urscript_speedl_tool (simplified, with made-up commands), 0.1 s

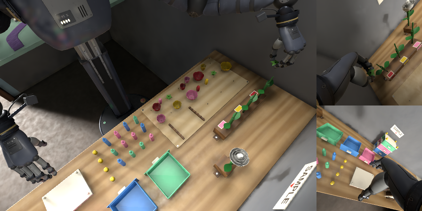R -418 528 138, 0 100 0, 54 0 -84, 96, tips 15 -12 123, 21 106 124, 4 106 125, -13 107 122, -28 104 102. L 411 520 481, 0 100 -1, -39 0 92, 13, tips 14 -28 125, 24 -56 125, 6 -56 125, -10 -43 56, -22 -42 51. Base. Camera 742, -8 85 52, 100 10 0

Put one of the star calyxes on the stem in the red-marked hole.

right: speedl(in_tool([0.000, 0.000, 0.000, 0.00, 0.00, 0.00]), a=5)
right: rq_move(0)
right: set_thumb([0.000, 0.000, 0.000])
right: set_index([0.000, 0.000, 0.000])
right: set_middle([0.000, 0.000, 0.000])
right: set_ring([0.000, 0.000, 0.000])
right: set_little([0.000, 0.000, 0.000])
left: speedl(in_tool([0.015, -0.027, 0.000, 0.00, 0.00, 0.00]), a=5)
left: rq_move(255)
left: set_thumb([0.000, 0.000, 0.000])
left: set_index([0.000, 0.000, 0.000])
left: set_middle([0.000, 0.000, 0.000])
left: set_ring([0.000, 0.000, 0.000])
left: set_little([0.000, 0.000, 0.000])
set_base([0.000, 0.000, 0.00])
